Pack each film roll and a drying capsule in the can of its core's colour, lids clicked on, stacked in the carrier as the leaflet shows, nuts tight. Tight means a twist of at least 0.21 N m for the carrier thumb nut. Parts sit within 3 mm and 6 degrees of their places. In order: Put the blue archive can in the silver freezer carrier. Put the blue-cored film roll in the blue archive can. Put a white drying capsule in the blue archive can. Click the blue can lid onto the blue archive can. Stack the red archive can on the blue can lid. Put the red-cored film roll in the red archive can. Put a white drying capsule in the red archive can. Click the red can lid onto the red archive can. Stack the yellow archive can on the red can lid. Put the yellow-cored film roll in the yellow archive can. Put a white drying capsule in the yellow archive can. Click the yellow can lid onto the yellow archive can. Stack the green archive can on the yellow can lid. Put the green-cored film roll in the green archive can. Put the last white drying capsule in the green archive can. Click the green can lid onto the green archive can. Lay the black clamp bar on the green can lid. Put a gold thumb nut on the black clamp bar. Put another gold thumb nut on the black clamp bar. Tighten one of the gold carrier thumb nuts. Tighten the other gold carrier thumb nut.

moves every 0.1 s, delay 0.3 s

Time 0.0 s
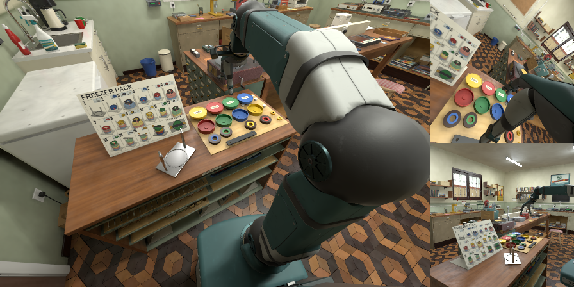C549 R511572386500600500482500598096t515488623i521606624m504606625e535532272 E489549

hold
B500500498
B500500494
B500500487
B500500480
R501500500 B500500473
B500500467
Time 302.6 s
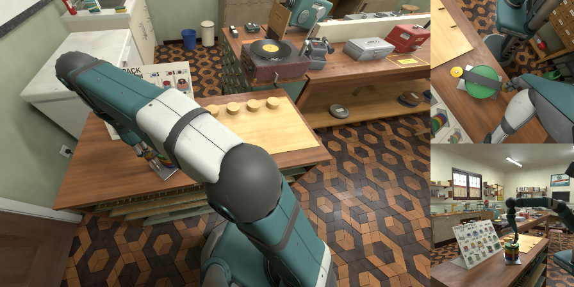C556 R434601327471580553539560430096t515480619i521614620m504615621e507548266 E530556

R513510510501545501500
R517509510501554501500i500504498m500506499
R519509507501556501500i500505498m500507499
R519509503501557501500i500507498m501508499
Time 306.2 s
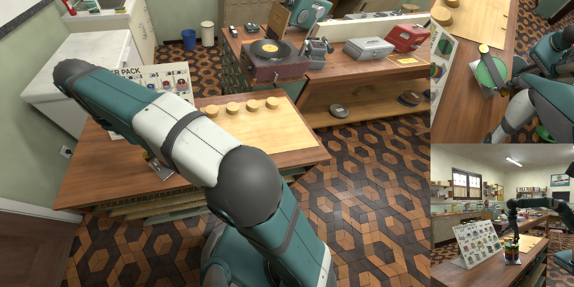C556 R429603321448583521576556468096t515480619i522613620m510617620e506548265 E530556

R497482492504481506500t500506501i500491501m501488500
R496488488505469506500t500504500i500487500m500488500
R495496486507460506500t500501500i500488500m500488500
R498498484509456506500t500501500i500488500m500488500
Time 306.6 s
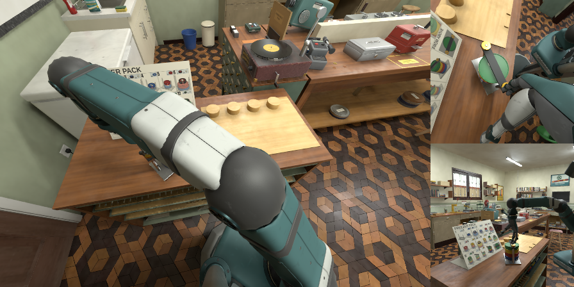C556 R428600320443580520575560473093t515493624i521600625m504601625e508547264 E530556

R501499483510456505500t500512500i500488500m500488500
R502501484511457503500i500489500m500489500
R504503485512457503500t500511500i500495500m500495500
R507504487513457502500t500511500i500496500m500496500
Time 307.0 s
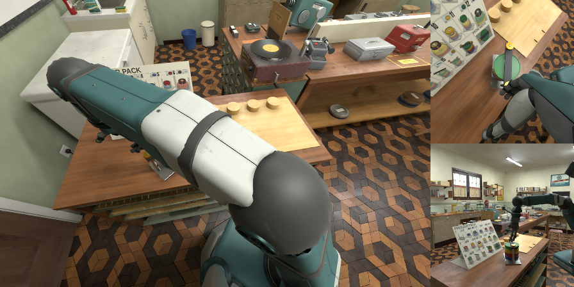C556 R425597313433574492571567523074t515497624i521586625m504586625e515541258 E530556

R509504490515458501500t500511500
R510504493516459500500t500502500i500497500
R510504495517460499500t500504499i500495499m500497499
R510505497518461499500t500501500i500499500m500499500
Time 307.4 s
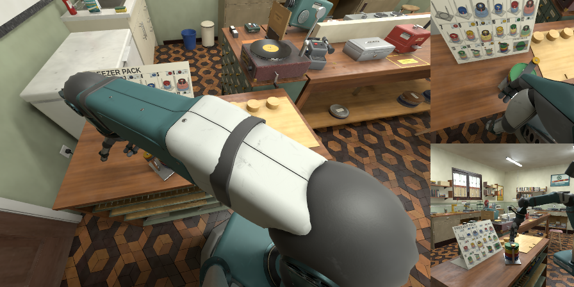C556 R428598305445576464536560572051t515510625i521576625m504576625e523536253 E530556

R510506500519461498500t500507500i500497500m500498500
R510506503520462497500t500503500i500503500m500501500
R509505505521463496500i500502500m500501500
R508505508523463495500
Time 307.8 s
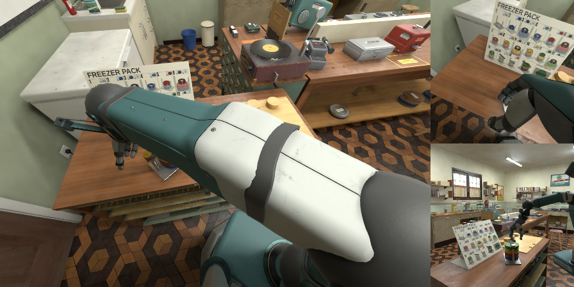C556 R433600303471586459484538591041t515517624i521572625m504573625e529533249 E530556

R506504510524464495500
R504503512525465494500
R503502513525466493500
R502501512521472493500
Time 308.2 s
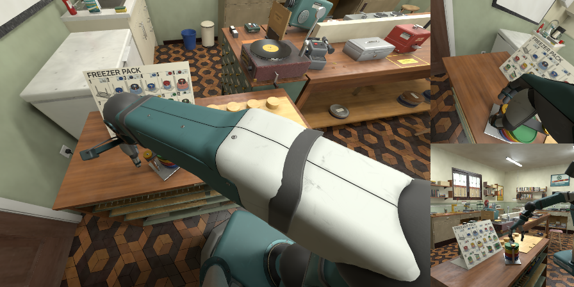C556 R438603306496598480436513575039t515520624i521574625m504574625e533532248 E530556

R501500509516480495500
R500500505509489497500
hold
hold
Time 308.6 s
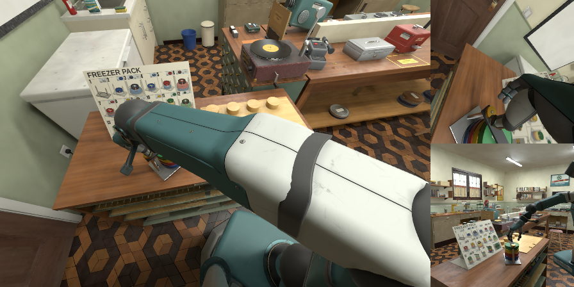C556 R439604313507598516407500537039t515520624i521574625m504574625e534532247 E530556

hold
hold
hold
hold
R500511500
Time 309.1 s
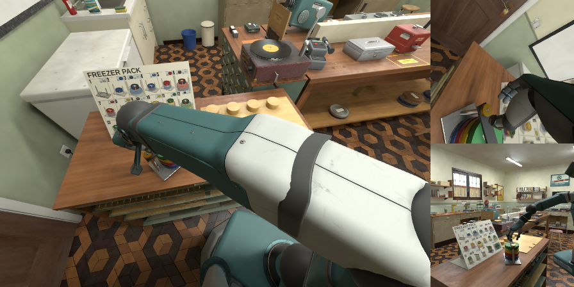C556 R439604314508597525404500528039t515520624i521574625m504574625e534532247 E530556

R500522500
R500524501
R501521500
R501512499
hold
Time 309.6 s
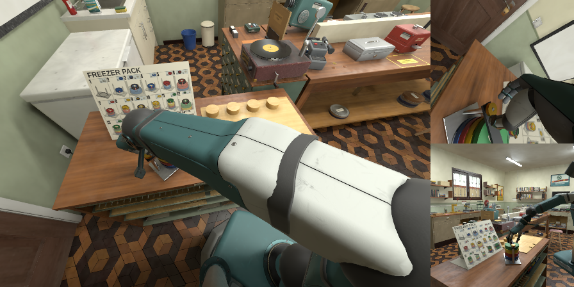C556 R439610314508597525404500528039t515520624i521574625m504574625e533532247 E530556

R500500500
hold
Rt500505500i500495500m500496500
hold
Rm500496500
Rt500503500i500495500m500496500
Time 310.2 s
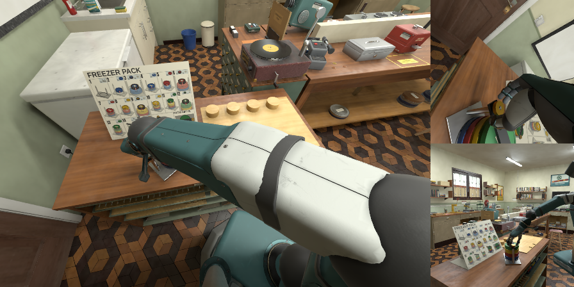C556 R440614314508597525404500528039t515520624i521574625m504574625e532533249 E530556

Rt500503500m500496500
Rt500503500i500496500m500496500
Rt500504500m500496500
Rt500499500i500501500m500496500
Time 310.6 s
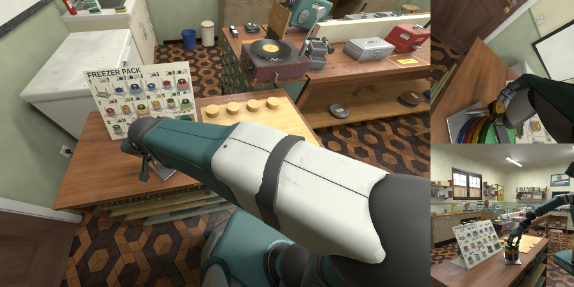C556 R440614314508597525404500528029t516525624i521568625m504569625e532533249 E530556

Rt500504499i500497499m500499500
Rt501514496i499490497m500497498
Rt501519495i499487497m500495498
hold
R501500500500501501500m501494498
R500500501498503502500i500488496
R500500502496506502500t502518495i500487496
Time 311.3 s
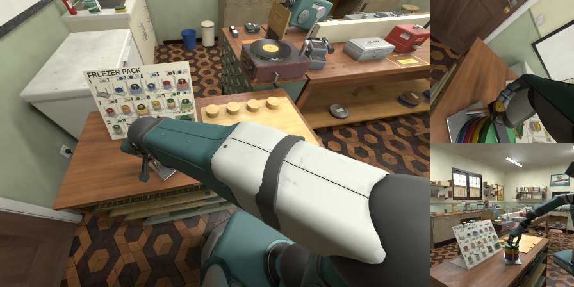C556 R439614314508597525404500528022t515528624i521565625m504565625e532533249 E530556

R501500502494508503500
R501500502494510504500t503521493m500493497
R501500502494510504500t504523492i499487495m500492497
R501500503494510504500t505525492i498486495
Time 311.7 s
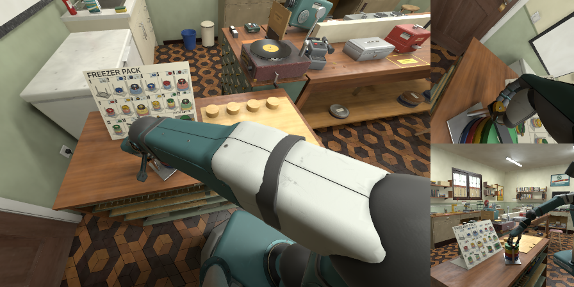C556 R439614314506598520406499535022t514528624i522563625m504565625e532533249 E530556

R501499503493510504500t506524492
R501499503493511504500t507525492m500492497
R501500503494511504500t509525491
R501499503494510504500
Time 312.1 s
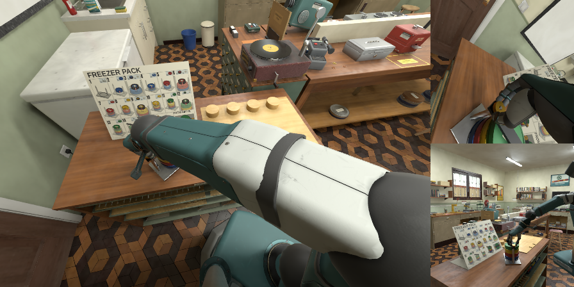C556 R439614315502599510413497548021t512528624i522563625m504565625e532533249 E530556

R501499503494510504500
R501499503494511504500
R502499503494511505500
R501500503494510504500t511525492i499485495
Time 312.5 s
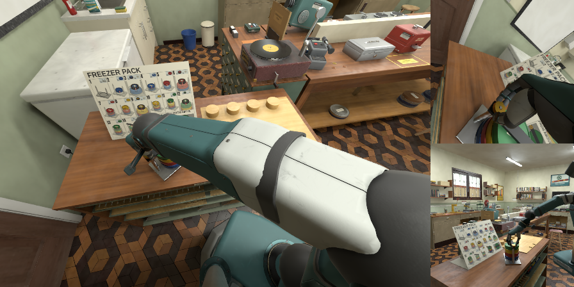C556 R439614315497600500421498562021t511528624i521563625m504564624e532533249 E530556

R501499502495509504500
R501499502496508503500t513525492
R501500502497505502500
hold
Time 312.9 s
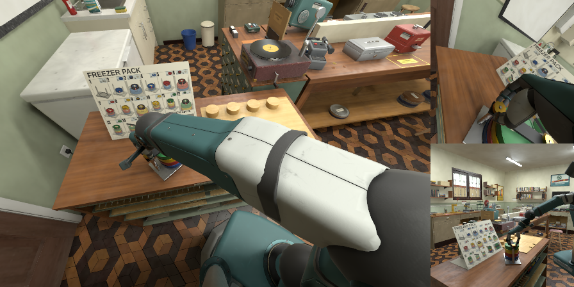C556 R439614315491599492432499573021t510528624i521563625m504564624e532533249 E530556

Rt514526491
hold
Rt512520494i499489496m500495498
Rt504507499i500496499m500498500
Rt500499500i500501500m500501500
Rt500497500i500503500m500503500
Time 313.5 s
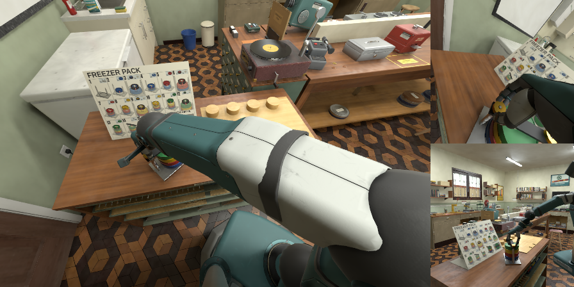C556 R439614315488599490436500577021t511528624i521563625m504564624e533533249 E530556

Rt501495500i500505500m500505500
Rt503491500i499511500m500510500
Rt505493500i499509500m500507501
Rt504497500i499505500
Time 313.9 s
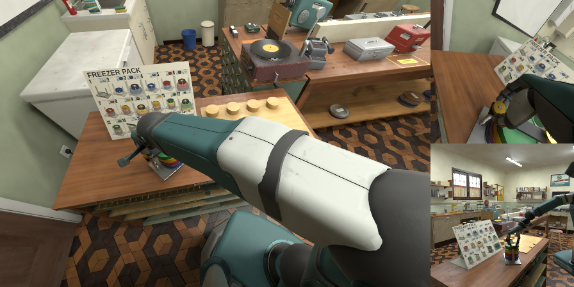C556 R439614315488599490436500577026t510525624i522565625m504566624e533533249 E530556

Ri500501500
hold
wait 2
R500489500
R501479501501499500500
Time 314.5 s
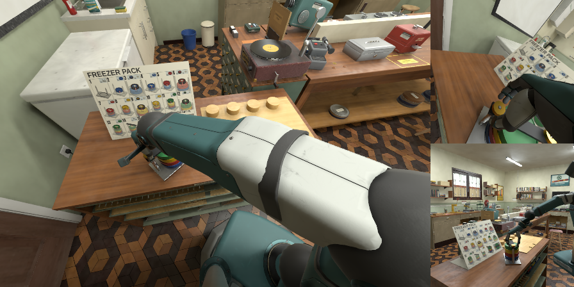C556 R440614315488599490436500577040t514519624i521574625m504574625e533533249 E530556

R508477509504497498500
R515481519506494495500
R520490526508492493500
R523496529510491492500
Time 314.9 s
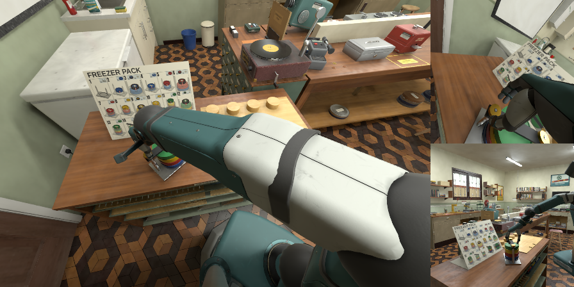C556 R440609316488599491435499576040t515519624i521574625m504574625e534532249 E530556

R526499529511490491500
R528499528511490491500
R528499527510491491500
R527499524509491491500
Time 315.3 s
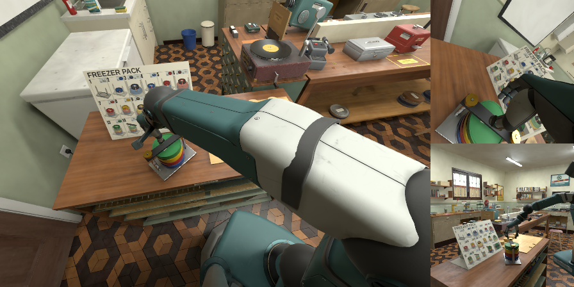C556 R450605328499600503426497567040t515519624i521574625m504574625e536532249 E530556

R522499519507493493500
R516499514505495495500
R510499508
R504500503
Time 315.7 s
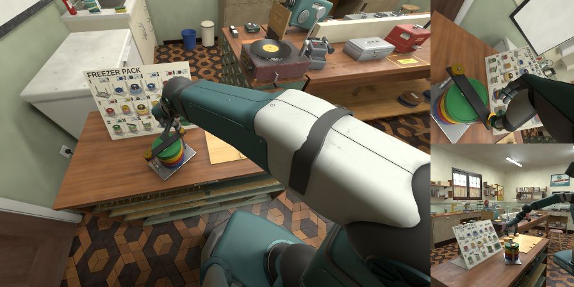C556 R461604339511598518417499556040t515519624i521574625m504574625e537532250 E530556

R501500501500500500500
hold
R501500500
hold
hold
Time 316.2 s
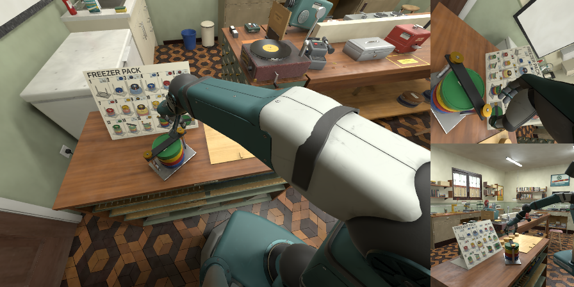C556 R464604342514597522415500553040t515519624i521574625m504574625e538532251 E530556

hold
R500511500
R501522499
R501525500
R500521500
R500512500
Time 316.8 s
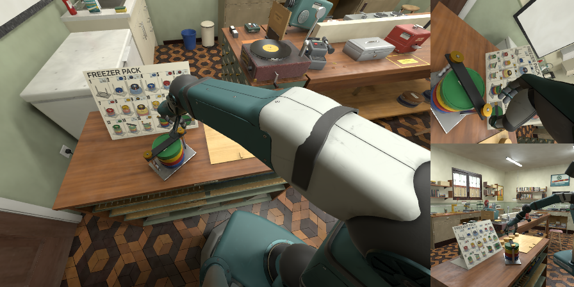C556 R465606342514597522415500553040t515519624i521574625m504574625e538532251 E530556

hold
hold
hold
Rt501505500i500495500m500495500
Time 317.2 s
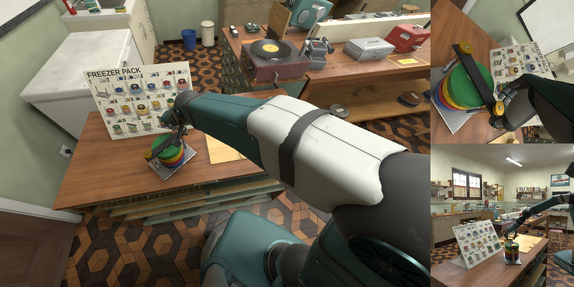C556 R465615341514597522415500553040t515519624i521574625m504574625e536533253 E530556

hold
Ri500495500m500495500
Rt500504500i500495500m500495500
Ri500495500m500495500
Rt500503500i500495500m500495500
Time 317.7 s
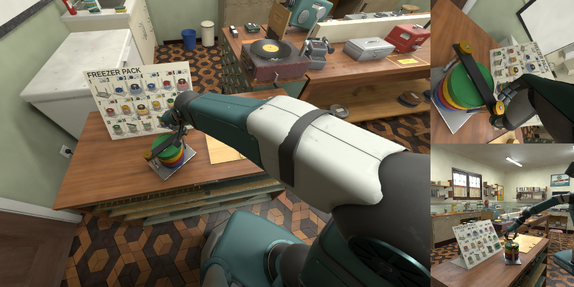C556 R465615341514597522415500553034t515522624i521571625m504571625e536533253 E530556

Rt500503500i500497500m500495500
Rt500504501i500500499m501500500
Rt500503499i500496499m501498499
Rt501513496i499490497m501494497
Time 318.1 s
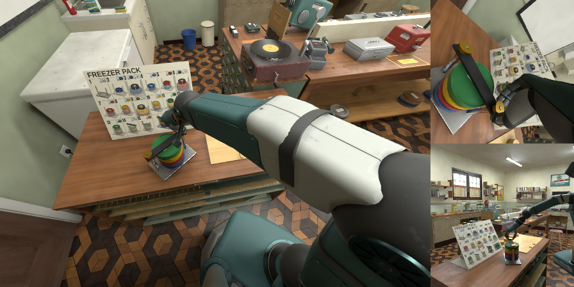C556 R465614342514597522415500553024t515526624i521566626m504565626e536533253 E530556

Rt502521492i499484495m500490496
Rt502524492i499483494m500489496
R501500500499502501500i499483494
R501499501498505503500
R501499501496507504500i499484495
R502499501495509505500
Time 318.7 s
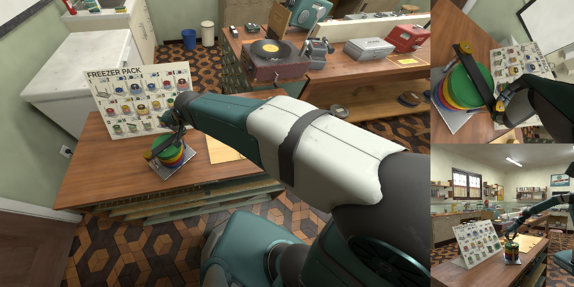C556 R465615341514597522416500553020t515529624i521563625m504564625e536533253 E530556

R502499502495510505500
R502499502495510506500
R503499502495511506500
R503499502495511506500t507524492i499486495
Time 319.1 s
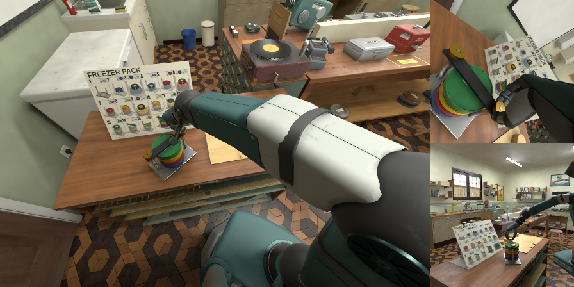C556 R465614341509599514422498563020t513528624i521563625m504565625e536533253 E530556

R503500502495510506500
R503500502495510505500
R503499502495511505500
R504499502495511506500t510524492
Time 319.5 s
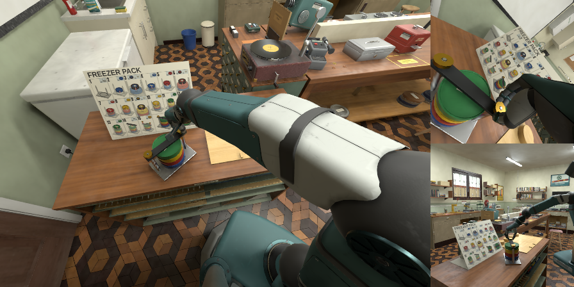C556 R465614342502600506433497574020t511528624i521562625m504565625e537533254 E530556

R504499503495511506500
R504499503495511506500
R504499502495511505500t511524492
R504499502496509505500
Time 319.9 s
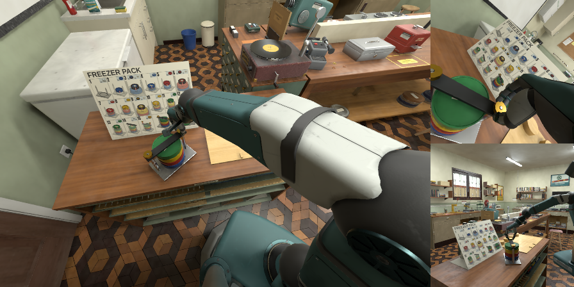C556 R465614342494600499445497584020t511528624i522562625m504565626e537533254 E530556

R504500502497507503500t512524492
hold
R503500502t513525491
hold
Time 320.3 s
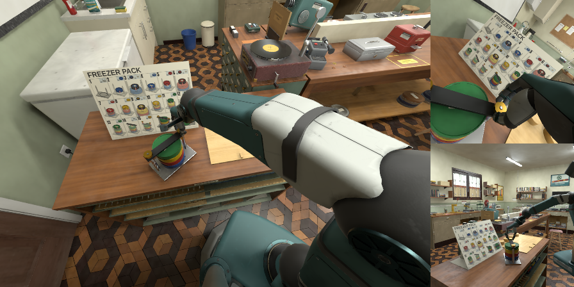C556 R465614342486599494457499590020t511528624i522562625m504565625e537533254 E530556

hold
Rt507513497i499493498m500494499
Rt499500500i500499500m500499500
Rt500498500i500502500m500502500
Rt500496500i500504500m500504500
Rt502492500i499511500m500511500
Rt503492500i499512499
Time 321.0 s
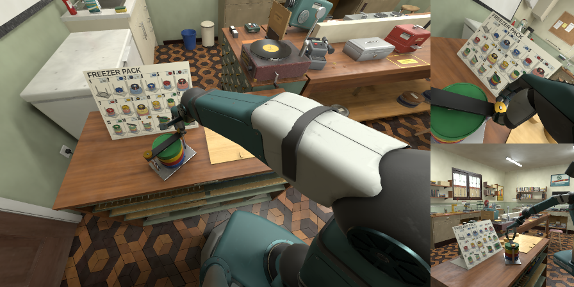C556 R465614342486599493458500591023t510527624i522564626m504565625e537533254 E530556

Rt503495500i499507499m500505500
Rt502499500
Rt502501500i500499500
Rm500499500
